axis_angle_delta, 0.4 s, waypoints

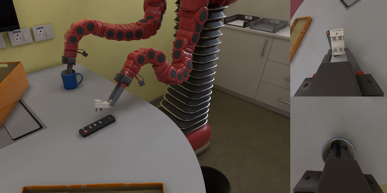R 751 -109 797, 24 3 -97, -7 -100 -4, 15. L 678 271 820, 71 17 -68, -11 -93 -34, 43. Camera 1009 1027 1344, -48 -71 -52, -83 56 0

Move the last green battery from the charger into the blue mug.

right position: -0.3 -0.1 2.6; rotation: 0.18 -0.98 -0.04 3.6
left position: -5.2 10.9 0.2; rotation: 0.42 0.87 0.25 9.1; gripper: 3.3
